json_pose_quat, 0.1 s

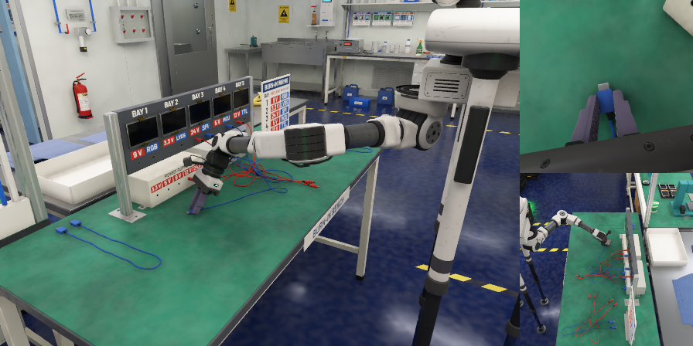R 833 240 16, 28 41 -86, 84 -54 2, 19. Base. Camera 165 1074 587, 42 -82 -39, -89 -46 -1
{"arm": {"position": [0.833, 0.240, 0.016], "rotation": [0.117, -0.846, -0.465, -0.232], "gripper": 0.019}, "base": [0.000, 0.000, 0.000]}

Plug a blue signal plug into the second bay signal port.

{"arm": {"position": [0.832, 0.238, 0.024], "rotation": [0.114, -0.852, -0.454, -0.234], "gripper": 0.010}}
